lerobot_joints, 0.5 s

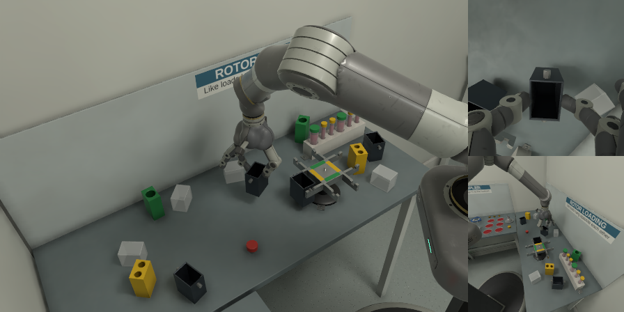R joints -4 58 -48 97 38 60 -62, 553 -286 137, -1 0 -100, 93 -36 -1, 40, tips 0 -33 175, 30 103 173, 0 30 178, -30 103 173. Torso joints 857. Base. Camera 412 621 980, 17 -74 -65, -98 -17 -6
{"j1.pos": -4.2, "j2.pos": 58.3, "j3.pos": -48.1, "j4.pos": 97.1, "j5.pos": 37.6, "j6.pos": 60.3, "j7.pos": -62.4, "grip.pos": 26, "thumb_x.pos": 0.0, "thumb_y.pos": -33.5, "thumb_z.pos": 175.5, "index_x.pos": 30.3, "index_y.pos": 102.9, "index_z.pos": 172.6, "middle_x.pos": 0.0, "middle_y.pos": 29.9, "middle_z.pos": 177.5, "ring_x.pos": -30.3, "ring_y.pos": 102.9, "ring_z.pos": 172.6, "t1.pos": 857.0, "forward.pos": 0.0, "left.pos": 0.0, "turn_left.pos": 0.0}

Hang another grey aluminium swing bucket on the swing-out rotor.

{"j1.pos": 0.2, "j2.pos": 51.6, "j3.pos": -56.6, "j4.pos": 103.6, "j5.pos": 33.9, "j6.pos": 66.3, "j7.pos": -59.0, "grip.pos": 17, "thumb_x.pos": 0.0, "thumb_y.pos": -18.4, "thumb_z.pos": 171.6, "index_x.pos": 30.3, "index_y.pos": 94.3, "index_z.pos": 175.7, "middle_x.pos": 0.0, "middle_y.pos": 9.4, "middle_z.pos": 171.0, "ring_x.pos": -30.3, "ring_y.pos": 94.3, "ring_z.pos": 175.7, "t1.pos": 856.6, "forward.pos": 0.0, "left.pos": 0.0, "turn_left.pos": 0.0}
